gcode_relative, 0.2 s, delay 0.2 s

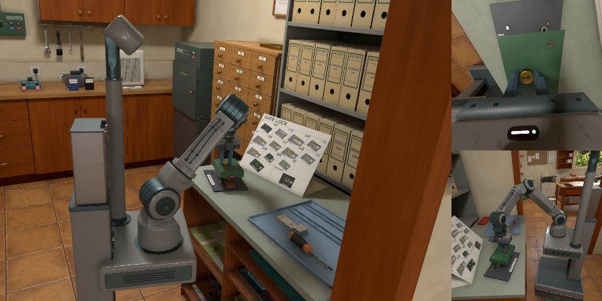R 393 423 103, 0 1 -100, 100 1 0, 27. Base. Camera -33 -1118 750, 25 91 -35, 97 -24 7

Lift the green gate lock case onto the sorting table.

G91 G1 X6.5 Y-55.4 Z-0.3 A0.0 B0.0 C0.0 S17.4
